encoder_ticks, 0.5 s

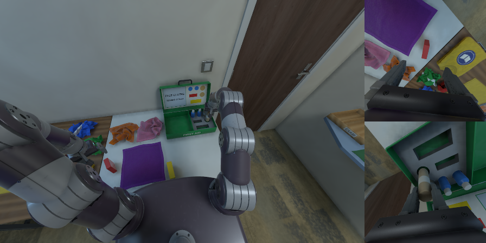R joints 13 55 15 63 0 29 0, 627 -317 128, 30 -7 -95, 22 98 0, 32. L joints 39 16 4 131 5 19 -14, 325 393 244, 16 9 -98, -48 87 0, 94. Torso joints 728. Base. Head -9 52. Camera 18 -11 837, 61 -9 -78, -15 -99 0
2194,2675,2221,2764,2051,2379,2046,32,2490,2228,2088,3537,2104,2269,1885,94,728,0,0,2048,1949,2634

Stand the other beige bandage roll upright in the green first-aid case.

2194,2685,2225,2761,2052,2368,2045,31,2490,2228,2088,3537,2103,2269,1885,94,728,0,0,2048,1949,2634
